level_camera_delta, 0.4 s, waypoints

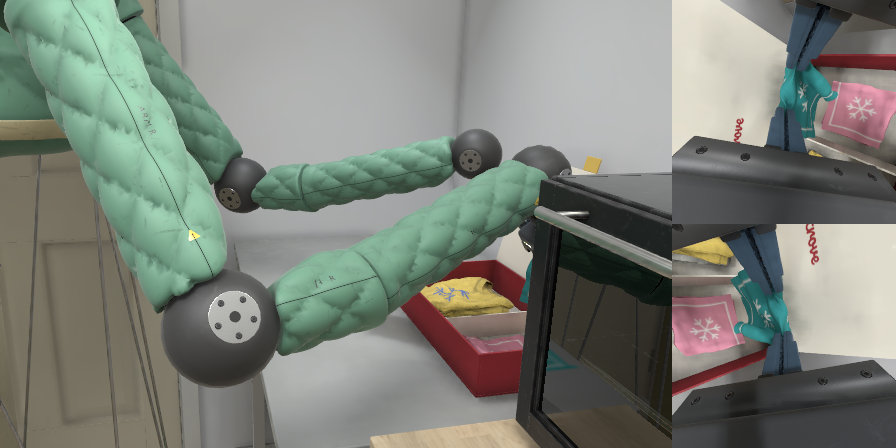R 391 311 925, 49 76 43, 78 -60 18, 2. L 375 310 999, 62 76 -18, -78 60 -17, 2. Base. Camera 506, 0 26 97, 100 -1 0

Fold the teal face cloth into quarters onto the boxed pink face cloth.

R515533503502500490501 L515532503503500489501 B500500500
